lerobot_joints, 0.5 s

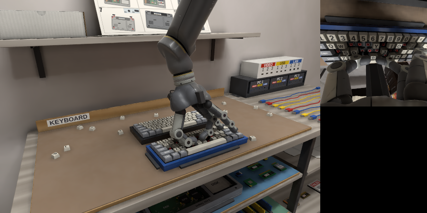R joints 6 29 -9 113 -19 64 80, 462 -126 46, -29 -3 -96, -35 -93 13, 12, tips 0 -20 158, 30 114 166, 0 15 160, -30 111 167. Torso joints 685. Base. Camera 203 349 352, 61 -71 -35, -76 -65 -2
{"j1.pos": 5.9, "j2.pos": 28.9, "j3.pos": -9.4, "j4.pos": 112.6, "j5.pos": -18.8, "j6.pos": 64.2, "j7.pos": 80.3, "grip.pos": 8, "thumb_x.pos": 0.0, "thumb_y.pos": -19.8, "thumb_z.pos": 158.1, "index_x.pos": 30.3, "index_y.pos": 113.7, "index_z.pos": 166.3, "middle_x.pos": 0.0, "middle_y.pos": 15.4, "middle_z.pos": 160.0, "ring_x.pos": -30.3, "ring_y.pos": 111.2, "ring_z.pos": 167.2, "t1.pos": 685.5, "forward.pos": 0.0, "left.pos": 0.0, "turn_left.pos": 0.0}

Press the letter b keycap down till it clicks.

{"j1.pos": 5.9, "j2.pos": 26.7, "j3.pos": -9.5, "j4.pos": 114.7, "j5.pos": -17.9, "j6.pos": 61.3, "j7.pos": 81.1, "grip.pos": 28, "thumb_x.pos": 0.0, "thumb_y.pos": -34.4, "thumb_z.pos": 158.0, "index_x.pos": 30.3, "index_y.pos": 121.2, "index_z.pos": 160.3, "middle_x.pos": 0.0, "middle_y.pos": 32.0, "middle_z.pos": 159.9, "ring_x.pos": -30.3, "ring_y.pos": 123.4, "ring_z.pos": 157.9, "t1.pos": 685.5, "forward.pos": 0.0, "left.pos": 0.0, "turn_left.pos": 0.0}
